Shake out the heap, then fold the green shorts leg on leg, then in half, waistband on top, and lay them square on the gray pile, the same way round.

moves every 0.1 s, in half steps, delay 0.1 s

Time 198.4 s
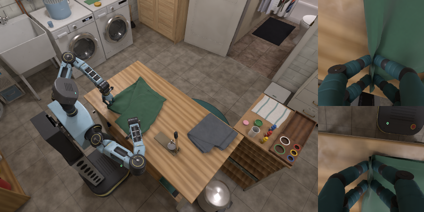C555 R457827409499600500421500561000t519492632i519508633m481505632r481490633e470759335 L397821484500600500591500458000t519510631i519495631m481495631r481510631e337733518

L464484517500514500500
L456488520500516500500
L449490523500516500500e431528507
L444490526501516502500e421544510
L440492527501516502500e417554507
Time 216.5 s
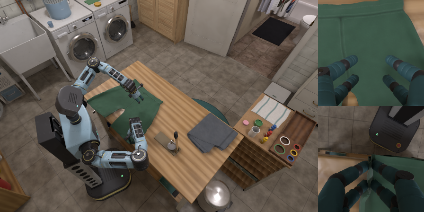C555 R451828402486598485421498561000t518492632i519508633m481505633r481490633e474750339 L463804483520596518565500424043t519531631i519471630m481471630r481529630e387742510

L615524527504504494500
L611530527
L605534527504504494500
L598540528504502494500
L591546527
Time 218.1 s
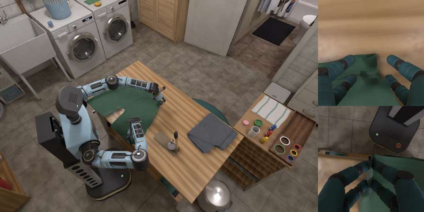C555 R451828402486598485421498561000t518492632i519508633m481505633r481490633e474750339 L503824493524595520564500423048t519532631i519468631m481468631r481532631e414760486

L501522502
L501528502
L500526500502502499500
L500522500
hold
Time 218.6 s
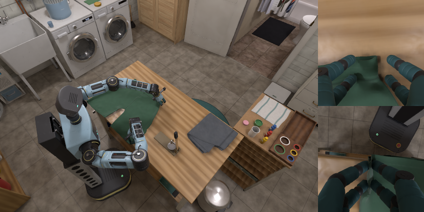C555 R451828402486598485421498561000t518492632i519508633m481505633r481490633e474750339 L504828494524595520563500423048t519532631i519468631m481468631r481532631e415763485

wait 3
Lm500499501
hold
hold
Lt500495500i500505500m500505500r500495500
hold
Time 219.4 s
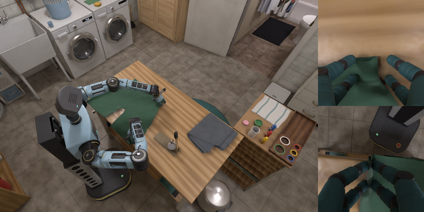C555 R451828402486598485421498561000t518492632i519508633m481505633r481490633e474750339 L504829494524595520563501422048t519532631i519468631m481468631r481532631e415763484

Lt500495500
Lt500495500i500505500m500505500r500495500
Lt500495500i500505500r500495500
Lt500495500i500505500m500500501r500495500
Lt500496500i500505500m500499500r500495500
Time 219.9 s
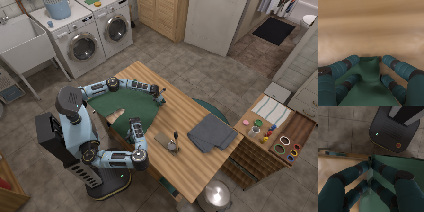C555 R451828402486598485421498561000t518492632i519508633m481505633r481490633e474750339 L504829494524595520563501422032t519524631i519476631m481471631r481524631e415763484

Lt500496500i500505500r500495500
Lt500496500i500504500r500495500
Lt500496500i500504500r500495500
Lt500496500i500504500r500495500
Lt500496500i500504500r500495500
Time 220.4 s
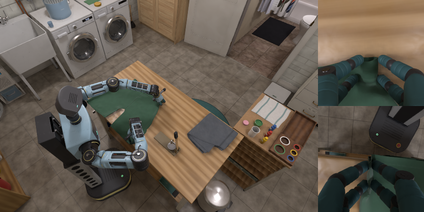C555 R451828402486598485421498561000t518492632i519508633m481505633r481490633e474750339 L504829494524595520563501422020t519517631i519482631m481470631r481518631e415763484

Lt500496500i500504500r500495500
Lt500496500i500504500r500495500
Lt500496500i500504500r500495500
Lt500496500i500504500r500495500
Lt500496500i500504500r500495500
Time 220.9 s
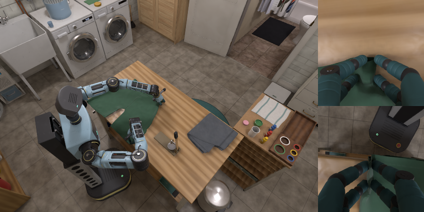C555 R451828402486598485421498561000t518492632i519508633m481505633r481490633e474750339 L504829494524595520563501422009t519512631i519487631m481470631r481512631e415763484

Lt500496500i500504500r500494499
Lt500496500i500504500r500494499
Lt500495500i500504500r500494499
Lt500495500i500505500r500495500
Lt500495500i500505500r500496500
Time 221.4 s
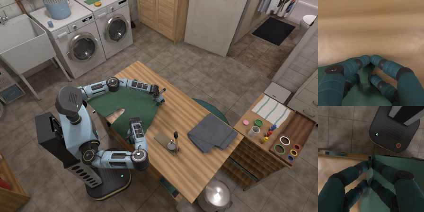C555 R451828402486598485421498561000t518492632i519508633m481505633r481490633e474750339 L504829494524595520563501422000t519506631i519492631m481470630r481505631e415763484

Lt500495499i500501499r500496500
Lt500492497i500512495m500510499r500491496
Lt500484491i500525486m500524493r500479487
Lt500477485i500536476m500536486r500470478
Lt500475483i500538472m500535484r500473477
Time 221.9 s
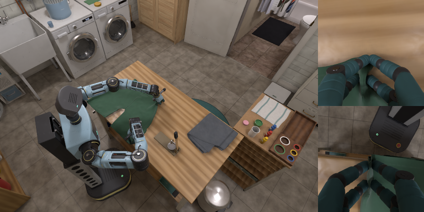C555 R451828402486598485421498561000t518492632i519508633m481505633r481490633e474750339 L504829494524595520563501422000t519503632i519492632m481476630r481497628e415763484

Lr500474478
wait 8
R498490501 L497498499
R496478502 L497494499
R494462505 L497486499
R488450508 L497480499
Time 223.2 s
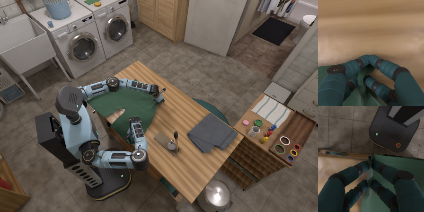C555 R451826403486598485421498561000t518492632i519508633m481505633r481490633e473750339 L504829494524595520563501422000t519502631i519493632m481478629r481496628e415763484

R484436514 L496474500
R480426518 L495470502
R477422522e493464519 L493468503
R474422525e492460521 L493468503
R471428528 L491468504
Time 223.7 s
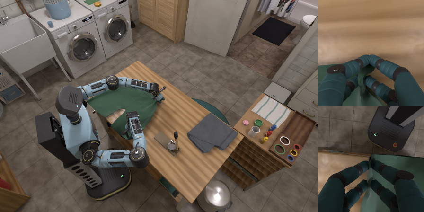C555 R448811406486598485421498561000t518492632i519508633m481505632r481490633e472743341 L503823494524595520563500422000t519502631i519493632m481478629r481496628e414760486

R469432529500502500500 L491470504
R466438531500504500500 L491470504500496500500
R463440534501508497500 L489470505499494498500
R458444539503510497500 L487470506497492499500
R454446545503510497500 L486470508498490501500
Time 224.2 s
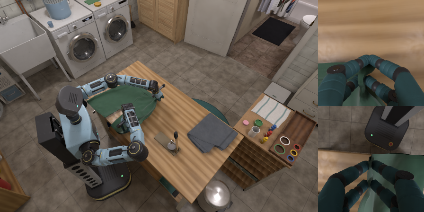C555 R442799412487598486422499563000t518492632i519508633m481505632r481490633e471738346 L502818495524595520565500424000t519502631i519493632m481478629r481496628e413757488

R447450548503510497500 L485472511498490501500
R446454551503510497500e478466558 L485474511500490500500
R447460548503510497500 L485476511500492500500
R452468544503508497500 L485478511500492500500
R461476535501506497500 L488484508
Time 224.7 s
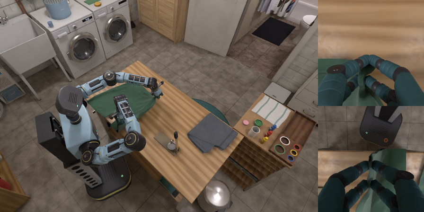C555 R432789423489599488427500568000t518492632i519508633m481505633r481490633e467731357 L500813498523595521569499428000t519502631i519493632m481478629r481496628e411754491

R470484527502504499500 L492488506500496500500
R482490515 L495492502
hold
hold
hold
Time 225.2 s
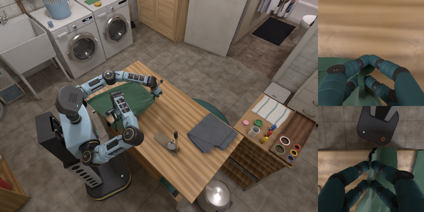C555 R427787427489599489429500570000t518492632i519508633m481505633r481490633e464728363 L499811499522595522571499430000t519502631i519493632m481478629r481496628e410752492

hold
hold
hold
L498496496
hold
hold
L497498497
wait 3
B499503500
